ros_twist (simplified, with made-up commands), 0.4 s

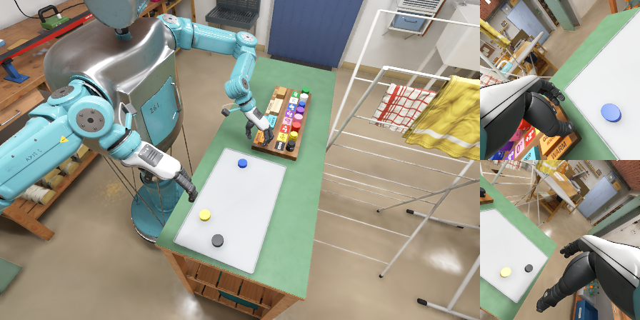R 369 -330 307, 0 0 -100, 100 0 0, 96, tips 15 -12 123, 21 106 124, 4 106 125. L 485 85 104, 0 0 -100, -99 14 0, 48, tips 15 -15 124, 24 -79 125, 6 -78 125. Base. Camera 602 -576 797, -17 60 -78, 95 32 4

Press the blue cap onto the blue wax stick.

right_twist: {linear: {x: 0.000, y: 0.000, z: 0.000}, angular: {x: 0.00, y: 0.00, z: 0.00}}
right_gripper: {position: 0.096}
right_thumb: {thumb_x: 0.000, thumb_y: 0.000, thumb_z: 0.000}
right_index: {index_x: 0.000, index_y: 0.000, index_z: 0.000}
right_middle: {middle_x: 0.000, middle_y: 0.000, middle_z: 0.000}
left_twist: {linear: {x: -0.075, y: -0.135, z: -0.086}, angular: {x: 0.00, y: 0.00, z: -0.10}}
left_gripper: {position: 0.048}
left_thumb: {thumb_x: 0.000, thumb_y: 0.000, thumb_z: 0.000}
left_index: {index_x: 0.000, index_y: 0.000, index_z: 0.000}
left_middle: {middle_x: 0.000, middle_y: 0.000, middle_z: 0.000}
cmd_vel: {linear: {x: 0.000, y: 0.000}, angular: {z: 0.000}}
